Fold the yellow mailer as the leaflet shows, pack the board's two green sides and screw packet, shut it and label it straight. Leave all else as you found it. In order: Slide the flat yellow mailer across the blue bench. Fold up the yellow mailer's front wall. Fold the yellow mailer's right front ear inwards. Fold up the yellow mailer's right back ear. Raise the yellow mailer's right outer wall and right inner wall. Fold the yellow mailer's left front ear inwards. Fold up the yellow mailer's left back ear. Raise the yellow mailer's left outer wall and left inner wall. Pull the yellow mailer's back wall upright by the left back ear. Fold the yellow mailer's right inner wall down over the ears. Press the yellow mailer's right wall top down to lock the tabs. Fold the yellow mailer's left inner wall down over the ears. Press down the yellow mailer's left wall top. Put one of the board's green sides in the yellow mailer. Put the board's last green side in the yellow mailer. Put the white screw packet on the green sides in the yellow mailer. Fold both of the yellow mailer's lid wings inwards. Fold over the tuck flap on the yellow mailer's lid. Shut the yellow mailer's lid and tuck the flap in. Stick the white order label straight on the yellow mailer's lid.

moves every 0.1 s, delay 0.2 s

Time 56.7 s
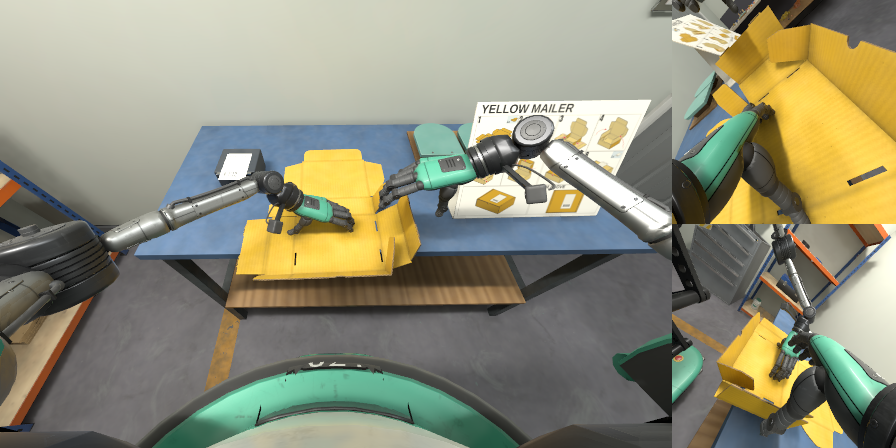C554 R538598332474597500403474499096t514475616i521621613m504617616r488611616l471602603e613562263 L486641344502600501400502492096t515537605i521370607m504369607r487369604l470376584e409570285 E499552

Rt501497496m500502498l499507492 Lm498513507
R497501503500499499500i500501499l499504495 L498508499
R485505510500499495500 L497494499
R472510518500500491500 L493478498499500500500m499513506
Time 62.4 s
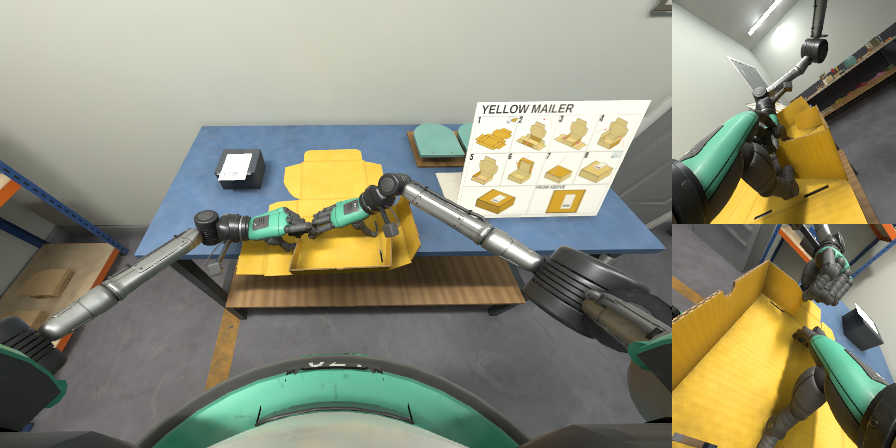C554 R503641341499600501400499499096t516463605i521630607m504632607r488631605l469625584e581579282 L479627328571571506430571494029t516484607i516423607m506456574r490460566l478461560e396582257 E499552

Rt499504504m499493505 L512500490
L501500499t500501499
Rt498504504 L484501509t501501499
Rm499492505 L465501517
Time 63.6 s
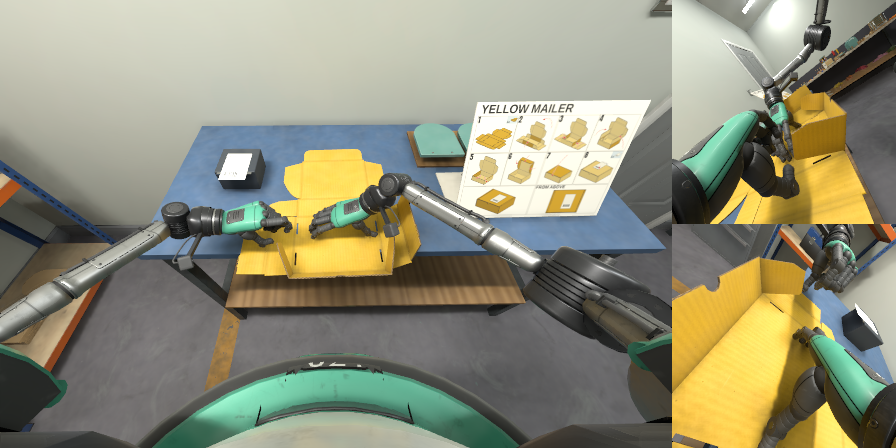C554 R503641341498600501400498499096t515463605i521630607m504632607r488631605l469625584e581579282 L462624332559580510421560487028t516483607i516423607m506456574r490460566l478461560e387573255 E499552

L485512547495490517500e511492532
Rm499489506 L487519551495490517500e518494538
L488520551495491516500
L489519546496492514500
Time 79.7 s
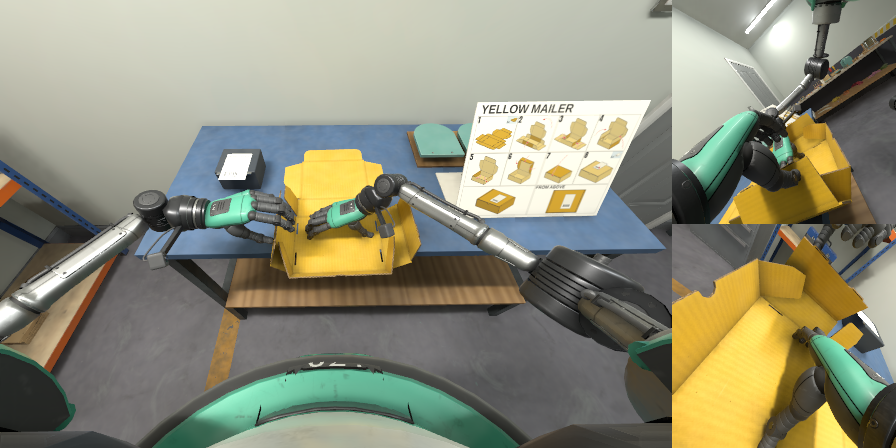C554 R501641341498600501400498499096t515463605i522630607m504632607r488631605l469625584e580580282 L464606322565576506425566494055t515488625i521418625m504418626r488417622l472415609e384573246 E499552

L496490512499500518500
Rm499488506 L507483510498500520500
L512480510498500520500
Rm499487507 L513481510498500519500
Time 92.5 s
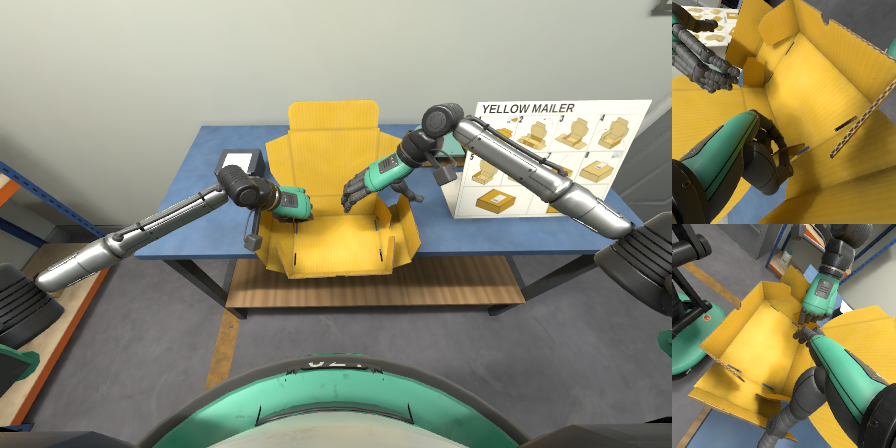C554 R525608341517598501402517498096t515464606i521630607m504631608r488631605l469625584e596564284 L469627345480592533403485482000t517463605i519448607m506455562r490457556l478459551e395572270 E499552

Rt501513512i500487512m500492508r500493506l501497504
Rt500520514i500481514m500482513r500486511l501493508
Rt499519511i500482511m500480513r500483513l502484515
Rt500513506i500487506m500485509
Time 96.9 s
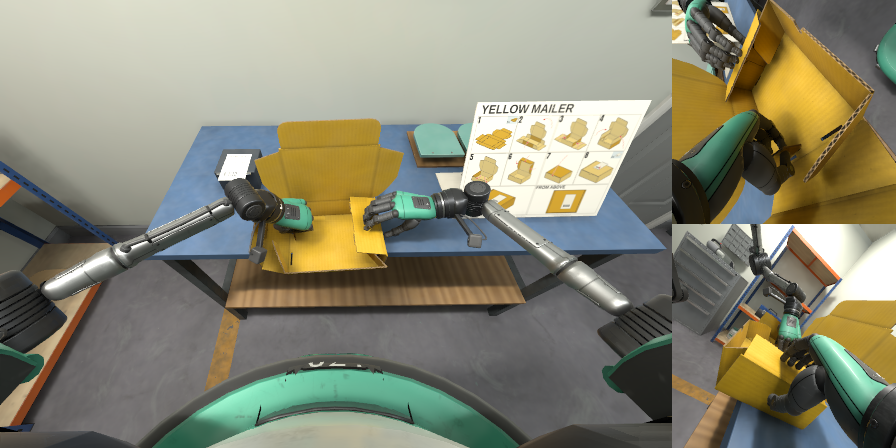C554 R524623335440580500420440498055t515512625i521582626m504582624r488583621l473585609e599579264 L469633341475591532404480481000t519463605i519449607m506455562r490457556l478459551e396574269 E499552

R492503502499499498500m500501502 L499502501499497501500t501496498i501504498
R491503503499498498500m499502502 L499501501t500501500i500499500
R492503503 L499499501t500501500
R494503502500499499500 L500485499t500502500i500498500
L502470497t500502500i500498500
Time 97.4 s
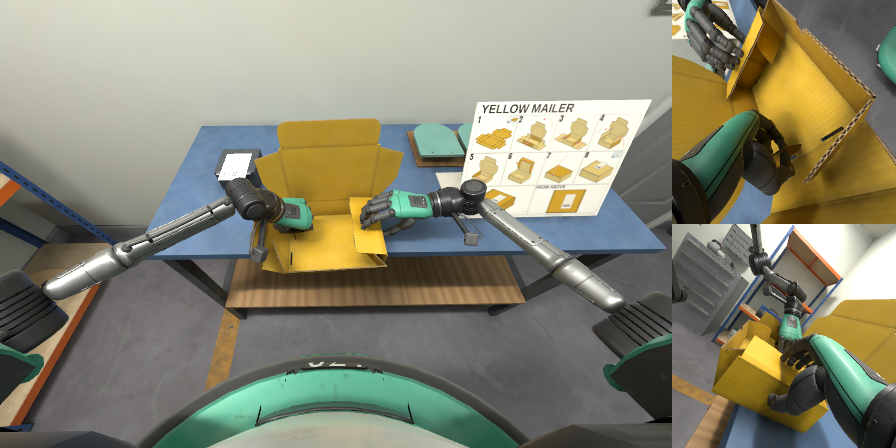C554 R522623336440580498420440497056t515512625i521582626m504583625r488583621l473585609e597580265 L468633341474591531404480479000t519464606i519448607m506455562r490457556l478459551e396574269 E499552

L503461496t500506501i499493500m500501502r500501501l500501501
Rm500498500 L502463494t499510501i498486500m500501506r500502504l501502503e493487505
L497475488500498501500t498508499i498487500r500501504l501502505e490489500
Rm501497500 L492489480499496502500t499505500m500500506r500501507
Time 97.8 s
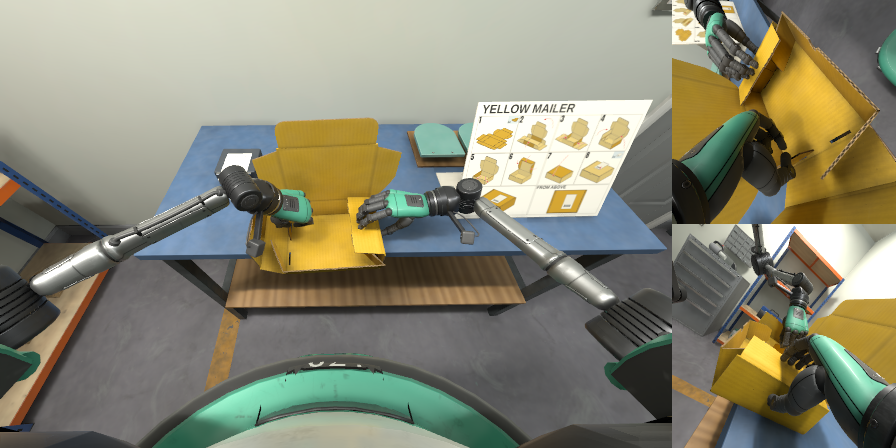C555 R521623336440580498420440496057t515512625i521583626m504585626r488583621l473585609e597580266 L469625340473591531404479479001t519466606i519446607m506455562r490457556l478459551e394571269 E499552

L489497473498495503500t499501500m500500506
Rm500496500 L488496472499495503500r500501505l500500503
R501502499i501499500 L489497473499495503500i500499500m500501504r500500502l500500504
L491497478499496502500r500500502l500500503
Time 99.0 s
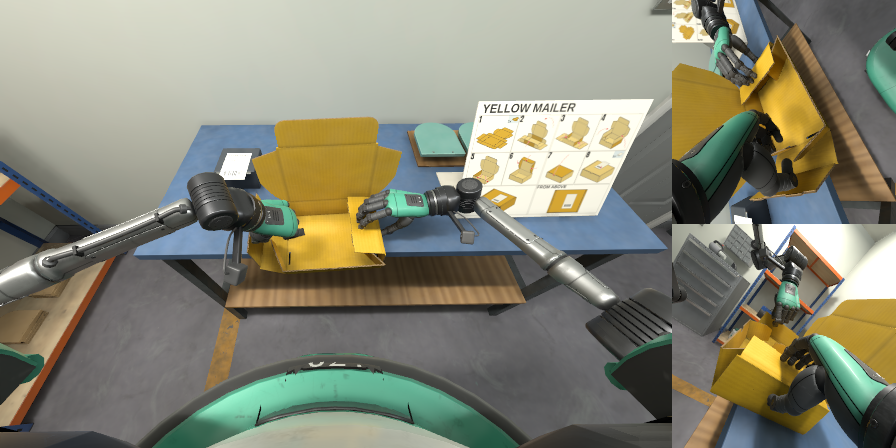C555 R521623336441580498420440496056t515512625i521582625m504584625r488583621l473585609e597580266 L463615323466590526408474469016t517475606i517431607m506456574r490460566l478461559e385565262 E499552

L497521500
Ri499501500 L500523500
L500521500
L500514500
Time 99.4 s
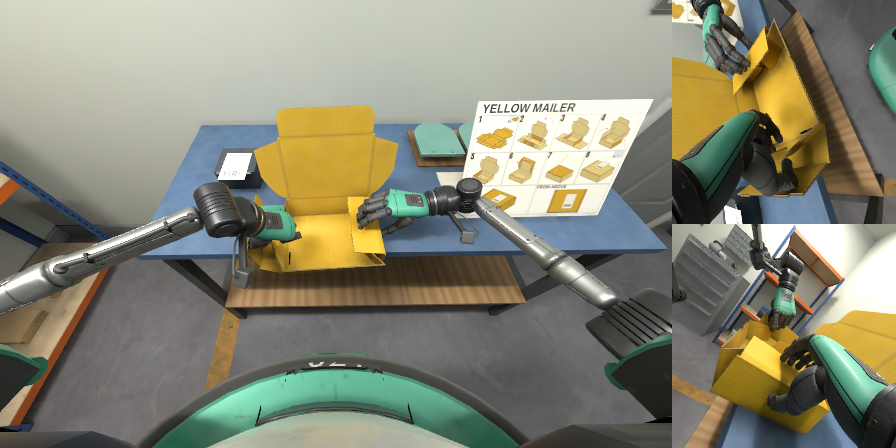C555 R521622336441580498420440496056t515512625i521582626m505583625r488583621l473585609e597580266 L460621323462590522412472462016t517475606i517431607m506456574r490460566l478461559e386567261 E499552

Rm500493500
hold
hold
Rm499493499
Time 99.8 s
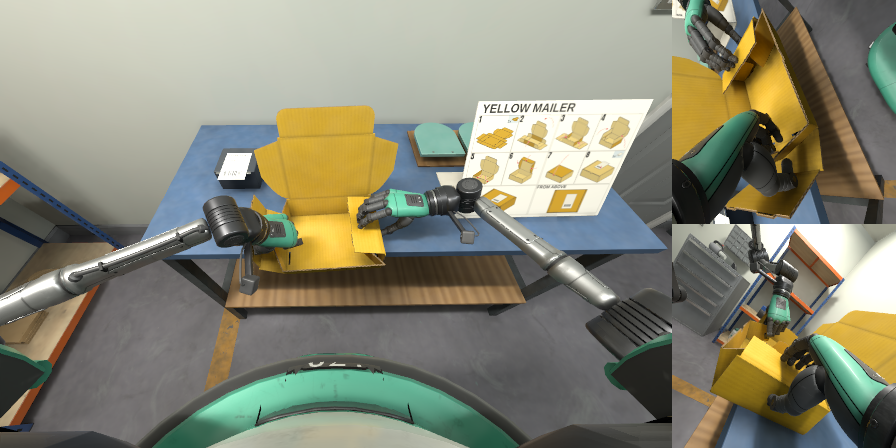C555 R521622336440580498420440496056t515512625i521583626m505583625r488583621l473585609e597580266 L460627324462590522412472462016t517475606i517431607m506456574r490460566l478461559e387569260 E499552

hold
L500498499
L500498498
hold
hold
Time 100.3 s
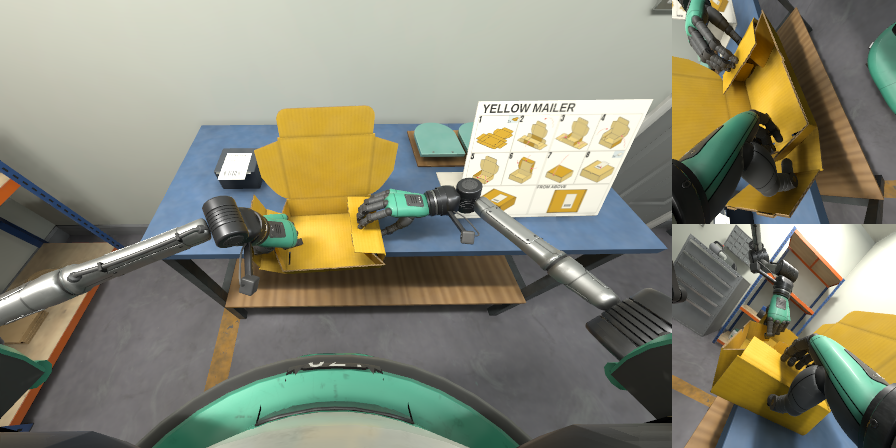C555 R521622336440580498420440496056t515511625i520583626m504582625r488583621l473585609e597580266 L460627323462590523412472462016t517475606i517431607m506456574r490460566l478461559e387569260 E499552

hold
Rm501494499 Lt500495500i500505500
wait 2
Li500505500
Lt500499500
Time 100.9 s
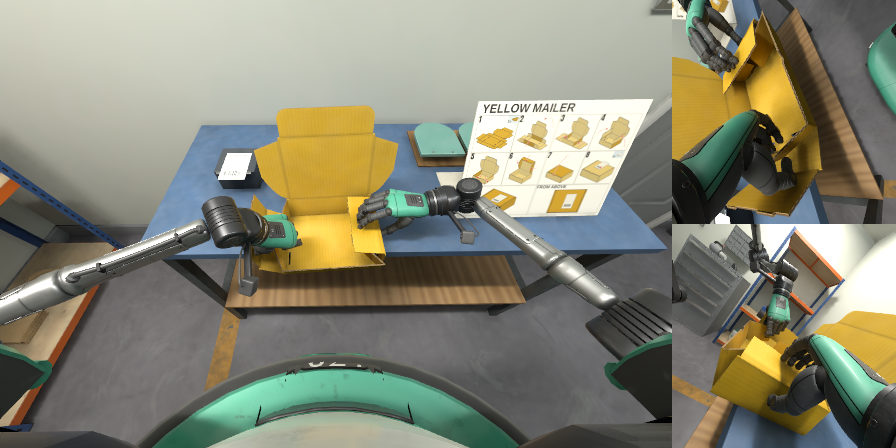C555 R521622336440580498420440496056t515511625i520583626m504582625r488583621l473585609e597580266 L460627323462590523412472462011t517472606i517435608m506456574r490460566l478461559e386569260 E499552

Lt500499500i500505500
Lt500497500i500505500
Lt500496500i500505500
Rm500494499 Li500505500
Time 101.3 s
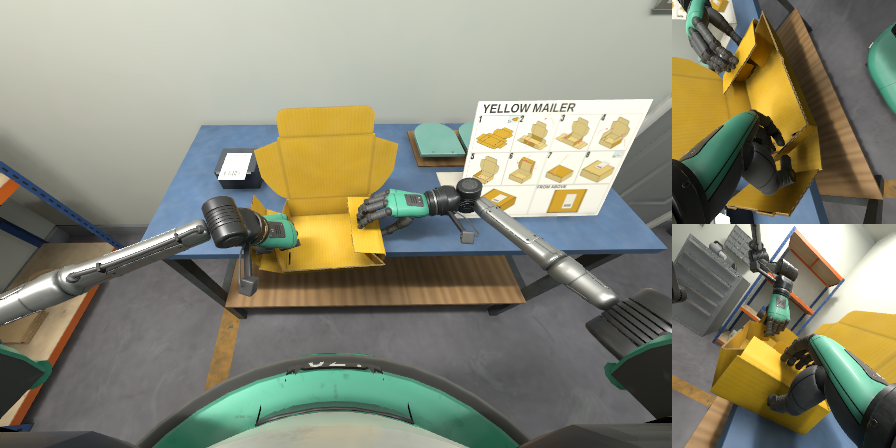C555 R521622336440580498420440496056t515511625i520583626m504582625r488583621l473585609e597580266 L460627323462590523412472462006t517469606i518439608m506456574r490460566l478461559e386569260 E499552

Lt500497500i500505500
Lt500497500i500505500
Lt500497500
Rt500500499 Lt501498498i501503498
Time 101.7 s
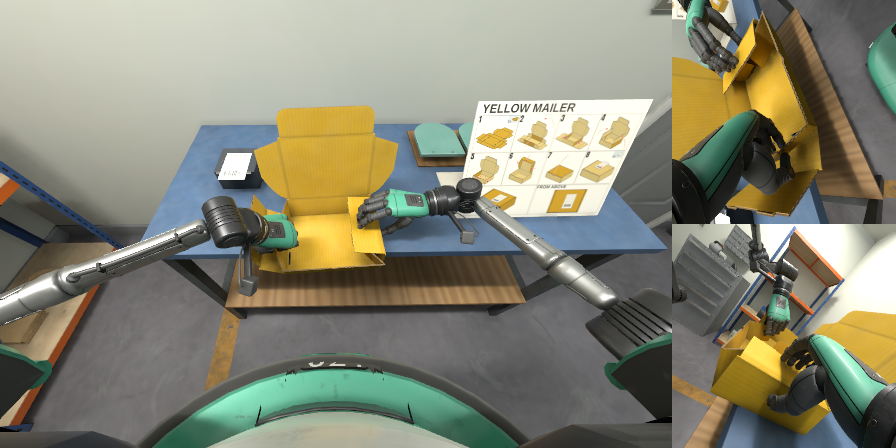C555 R521622336440580498420440496056t515511625i520583626m504582625r488583621l473585609e597580266 L460627323462590523412472462000t517465607i519445608m507456574r490460566l478461559e386569260 E499552

Lt501492495i502508494m500500497r500500497l501500498
Lt502487491i503513490
Lt502486491i503514490m500500497r500500497l501499497
Rt500500501 Lt502485491i503515490m500500497r500500497l501500497
Lt501485492m500500497r500500497
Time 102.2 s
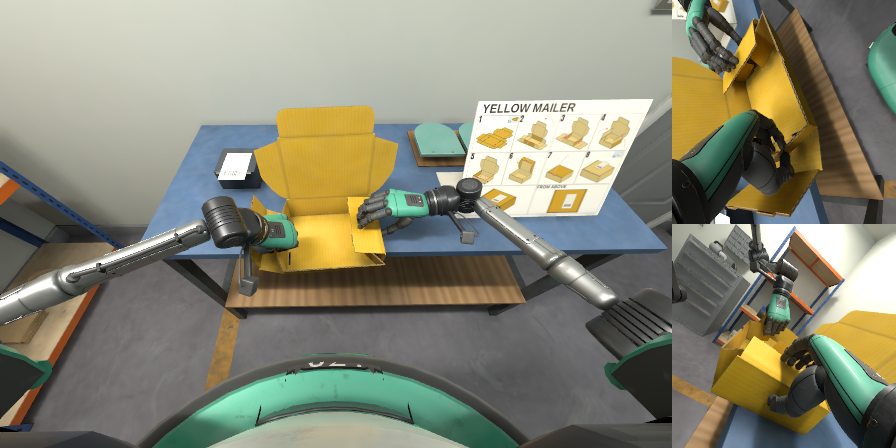C555 R521622336440580498420440496056t515511624i520583626m504582625r488583621l473585609e597580266 L460627323462590523412472462000t518464606i519446608m507456572r490460564l479461558e386569260 E499552

Lm500500497r500500497l500500498
Lm500500497r500500497l500500498
hold
Lm500500497r500499497l500499498
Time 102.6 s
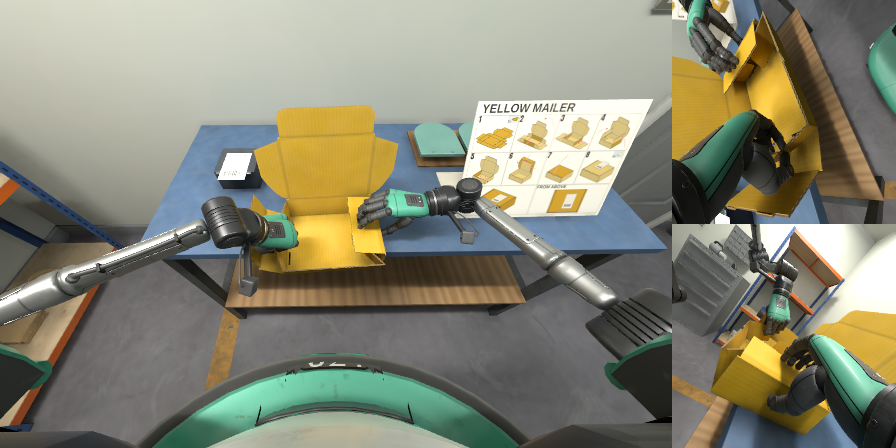C555 R521622336440580498420440496056t515511625i520583626m504582625r488583621l473585609e597580266 L460627323462590523412472462000t518464606i519447608m507456568r490460561l479461555e386569260 E499552

Rm499494500
Lm500500497l500499498
hold
Lm500499498r500499499l500499499
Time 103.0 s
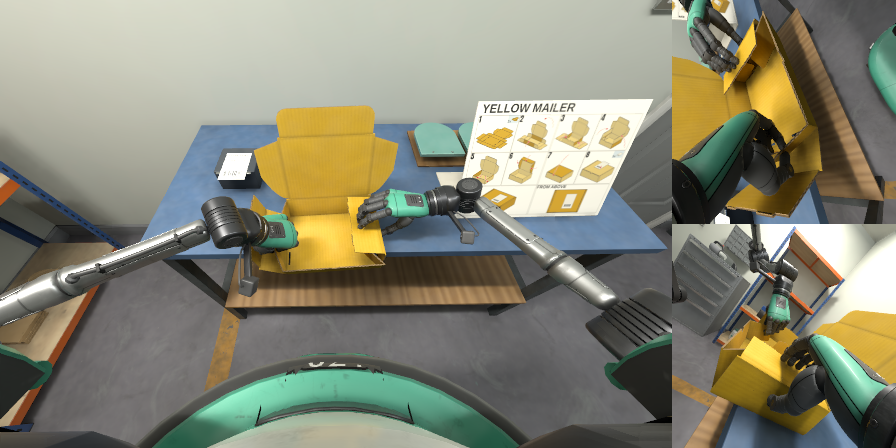C555 R521622336440580498420440496056t515511625i520583626m504582625r488583621l473585609e597580266 L460627323462590523412472462000t518464606i519447608m507456565r490459558l479460552e386569260 E499552

hold
L503499501501505499500
Rm500495500 L508499503501512497500r499499499
L510501506501514496500
Rm501495500 L508504509501511496500
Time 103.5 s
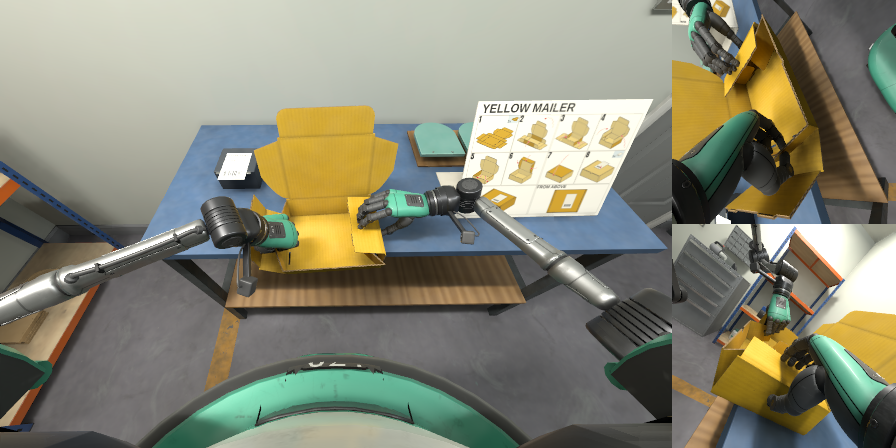C555 R521622336440580498420440496056t515511625i520583626m503582625r488583621l473585609e597580266 L461626323465590525410474466000t518463606i519447608m507455563r490458557l478459551e386568260 E499552

L506507511501507497500
Rm501496499 L504508511
L503507508
L502503504
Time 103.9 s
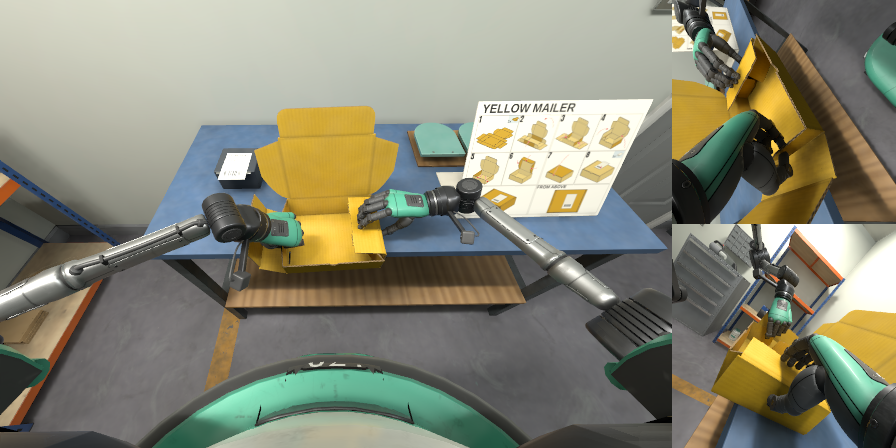C555 R521623336441580498420441496056t515511625i520583626m504581626r488583621l473585609e597580266 L464628327473591531405479478000t517463606i519448608m507455563r490458556l478458551e387568261 E499552

Rm500498500
hold
Rt500500499m500497500l500499500
R499502501500500495500t500499500i501494500m500499500r500494500l500493500
R495504502500501489500i501489500r500488500l500488500
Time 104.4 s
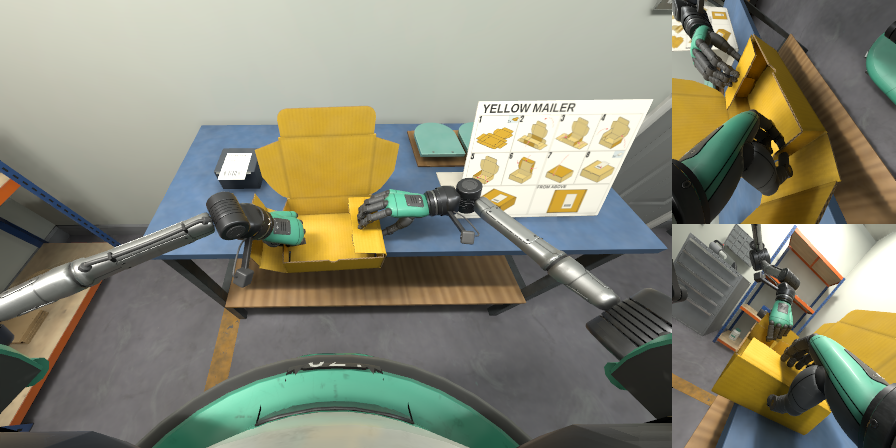C555 R521623336441581498419441496055t515511625i520583626m504580625r488583621l473585609e597580266 L465630329473591531404479479000t516463606i519448607m507455563r490458556l478458551e388569262 E499552

R494506502500501484500i500488500m499500500r500488500l500487500
R495507501500500482500t500502500i500500499m500499500r500496500l500498500 L500501501
R498508500501499482500t501509499i499499499m500498499
R499509500501499483500
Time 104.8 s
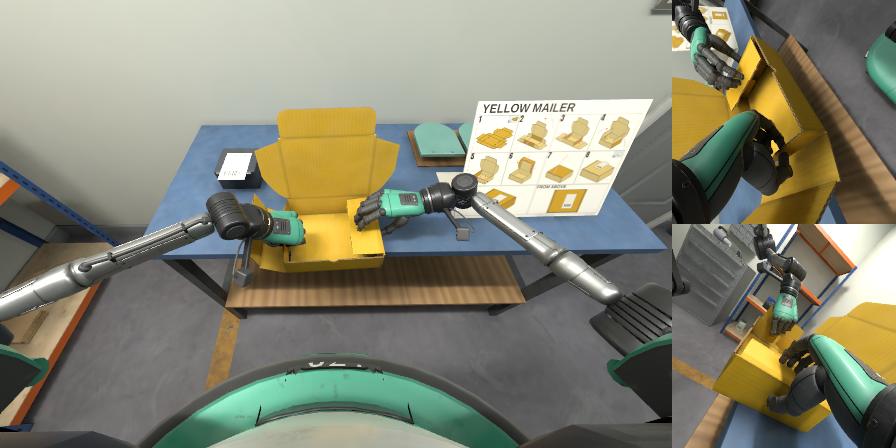C555 R520624336449586498414449497054t515510625i522577626m504580625r488575621l472576609e598578268 L465630329473591531404479479000t516463606i519448607m507455563r490458556l478458551e388569262 E499552

R499510500501499483500t500508499i500497500m500497500l500499500
R498511500500498482500t500506500i500496500m500497500r500499500e498490514
R499511500501498483500i500495500l500497500e496490514
R500510500501499484500t500504500i500495500m500497500l500498500
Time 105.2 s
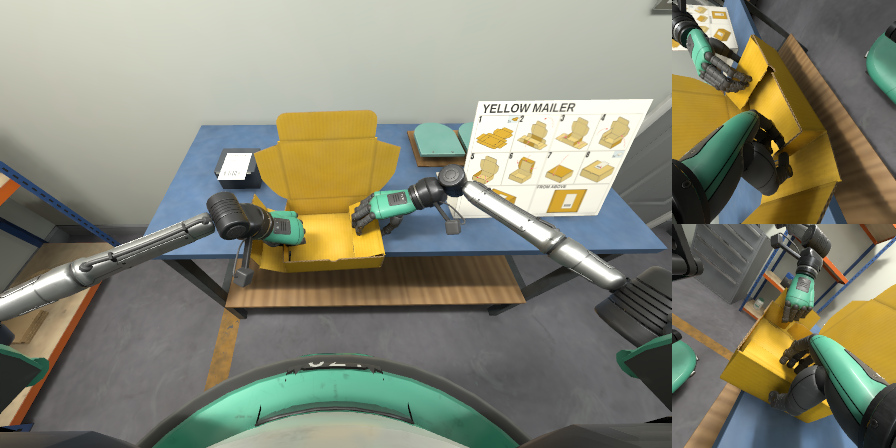C555 R520628337474597499404474495045t515517624i521575625m504578624r488574621l472576609e598574272 L465630329473591531404479479000t516463606i519448607m507455563r490458556l478458551e388569262 E499552

R500510499501499486500t500504500m500497500l500497500
R500510499501499488500t500504499i500496500m500497500l500497500
R501509499500499491500t500504500i500496500m500497500l500497500
R501508499500499493500t500504500i500496500l500497500 Lt504486492i503513491
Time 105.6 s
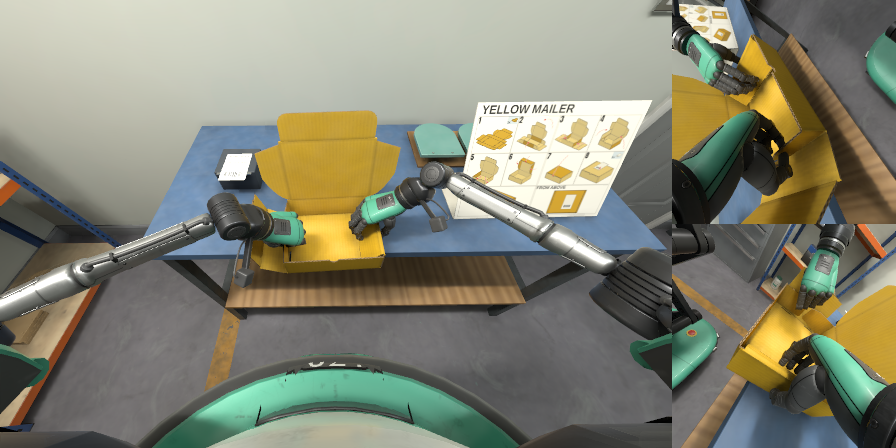C554 R521632337496600500400496493037t515520624i521571625m504574625r488573621l472572609e597571277 L465630329473591531404479479000t516463606i519448607m507455563r490458556l478458551e388569262 E499552

R501505500500499497500t500505500i500496500m500498500
R502500500500499501500t500507499i500495499m500497500l500497500
R502498500500500503500t500508498i500495499m500496500r500499500
R501498500500500502500t500509498i500493499l500498500
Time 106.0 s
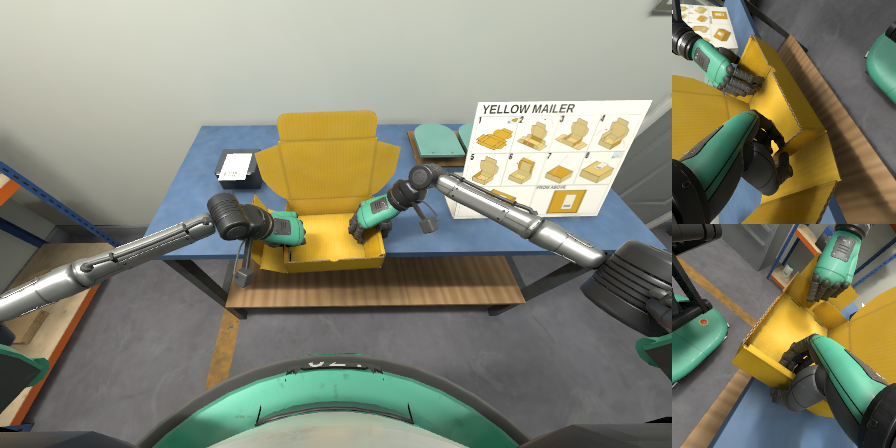C554 R521635336506600501401506492032t515523624i521568625m504571625r488573621l472569609e595571279 L465630329474591531404479479000t517463606i519448607m507455563r490458556l478458551e388569262 E499552

Rt500510498i500493499m500497500l500498500
Rt501511497i500492498m500497499r500499500
Rt501513497i500492498m500497499l501498500
Rt501514497i500492498m500497499r500499500
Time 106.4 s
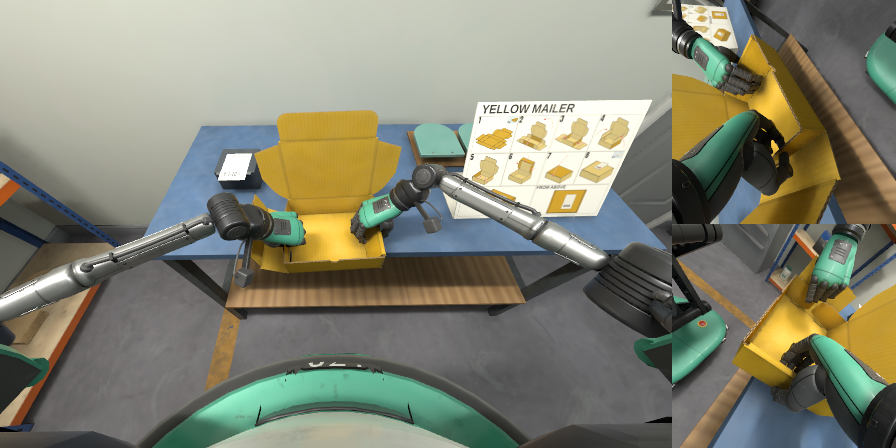C555 R522634336504600500400504492027t515525624i521566625m504568625r488572621l472566609e595571278 L465630329473591531404479479000t517463606i519448607m507455563r490458556l478458551e388569262 E499552

Rt501515497i499491498r500499500
Rt501516496m500497499r500499500l500499500
Rt501517496i499489497m500496499r500498500l500499500
Rt502518495i500488497m500495499l500498500
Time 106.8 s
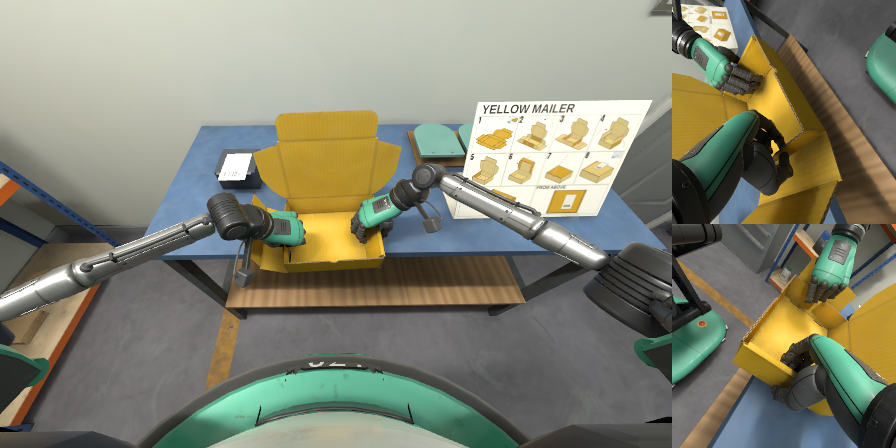C555 R521634336504600500400504492024t515526624i521565625m504566624r488571621l473564609e595571278 L465630329473591531404479479000t517463606i519448607m507455563r490458556l478458551e388569262 E499552

Rt502519495m500495499r500498500
Rt502520494i500487496m500494499r500498500
Rt502522493i499486495r500498500l500499500
Rt503523492i499485495m500494498r500498500l500499500
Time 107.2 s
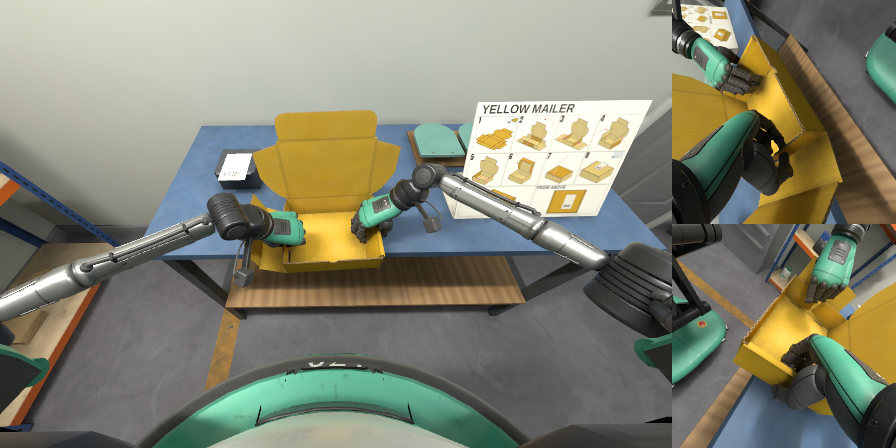C555 R521634336504600500400504492023t515527624i521565625m504565624r488569621l473563609e595571278 L465630329474591531404479479000t517463606i519448607m507455563r490458556l478458551e388569262 E499552

Rt503524492m501494498r500498500
R502498500500499504500t503525492i500485495m501493498r500498500
R505495500499499509500t503526491i500484495r500497500
R507495500499499512500t503527490i500482494m500492497l500499500
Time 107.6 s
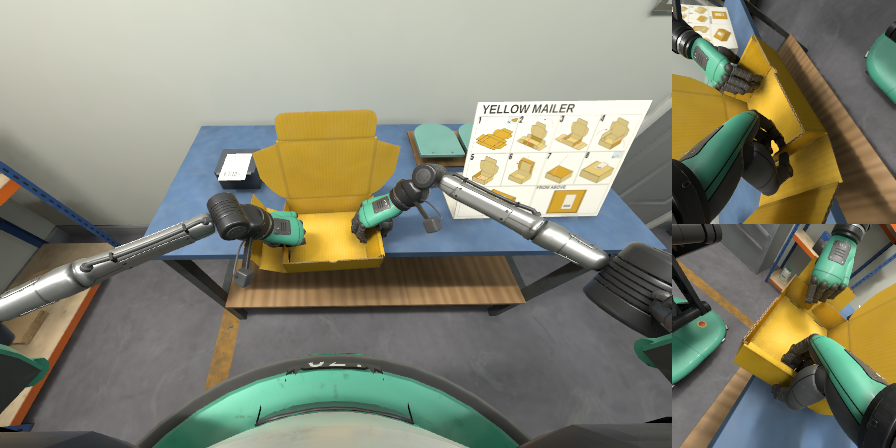C555 R521634336503600500400503492021t515528624i520564625m504564625r488567621l473562609e595571278 L465630329473591531404479479000t517463606i519448607m507455563r490458556l478458551e388569262 E499552

R506494501499500514500t503527490i499480493m500490496r500497499l500498500
R506495500498500515500
R505496500498500516500t503524491i499480492m500490496r500497499
R503498500499500512500t503521492r500499500l501496499
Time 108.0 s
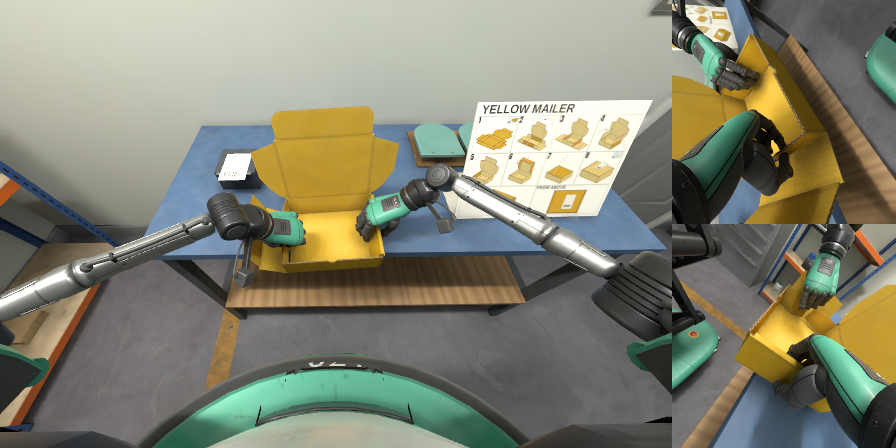C555 R523632337488599499401488491013t515534622i521562625m504562625r488564621l473561609e597572275 L465630329474591531404479479000t517464606i519448607m507455563r490458556l478458551e388569262 E499552

Lt505485491i503512492
hold
Rt502521491i498486494m501496499r500499500
hold
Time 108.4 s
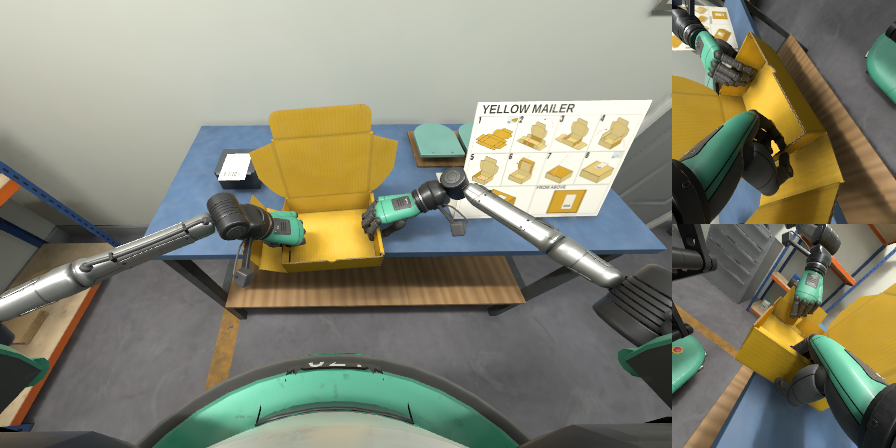C555 R524632336473596498404473490004t516537622i522556624m504557623r488562620l473560609e598574272 L465630329474591531404479479000t517464606i519448607m507455563r490458556l478458551e388569262 E499552

R498500500500500494500
R497503499501500487500
R496505499501501483500
R496506499501501482500t503522491i498483493m500494498r500499500
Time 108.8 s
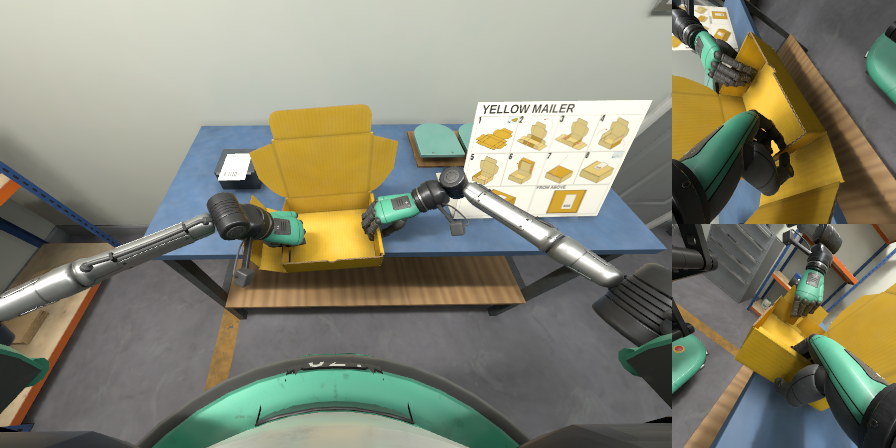C555 R524632337474597498404474490004t515537622i522556624m505557624r488561620l473560609e598574273 L465630329473591531404479479000t517464606i519448607m507455563r490458556l478458551e388569262 E499552

R496507500502500482500
R497510500502500482500
R498508499501500488500t503526489r500499500l499500500
R500506499501500494500
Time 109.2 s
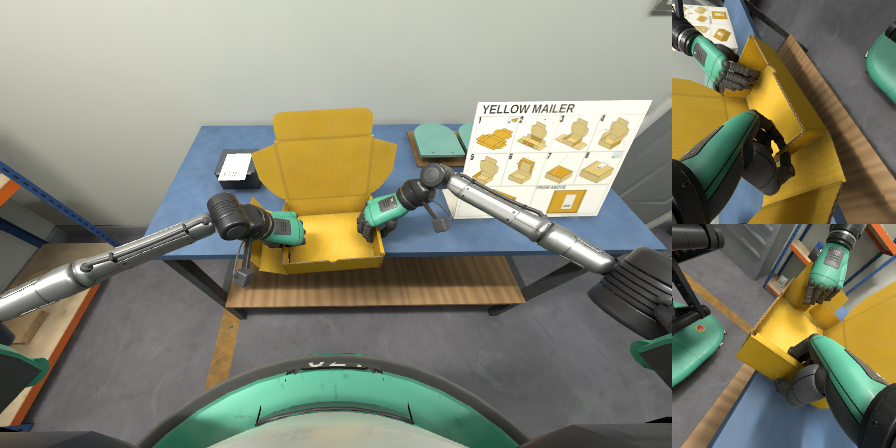C554 R523634337501600500400501490004t515536623i521555624m505556623r488560620l473557608e596572277 L465630329473591531404479479000t519464606i519449606m507455563r490458556l478458551e388569262 E499552

hold
Lt501484491i502511494
hold
R501505499
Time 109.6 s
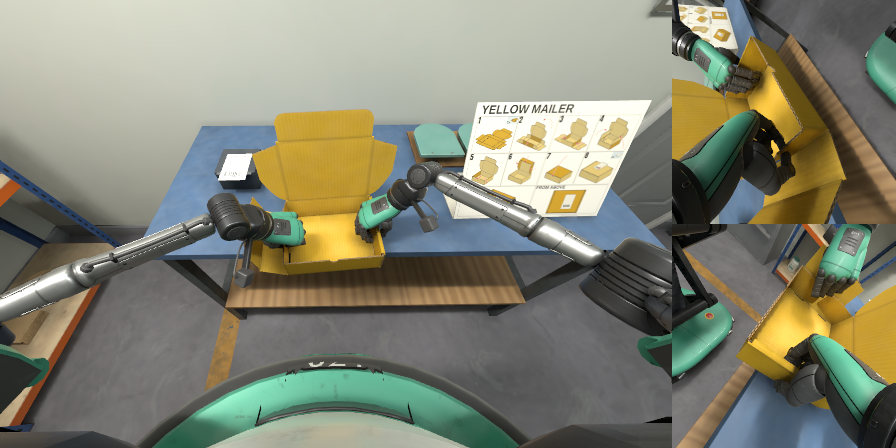C554 R523635337512599502401512491004t515535623i521554624m505555623r488559620l473557608e594571280 L465630329473591531404479479000t520464606i519449606m507455563r490458556l478458551e388569262 E499552

hold
R501504499499500500500t503520493i499490496m500497499r500499500e501498501 Lt501489493i501508495
R501500499499500503500t501506498i500497499m500499500r500499500 L500500501500500500500t500497498i500503499
R501496500499500505500t500499500i500501500m500501500r500501500l500501500 L499499500t500501500i500499500
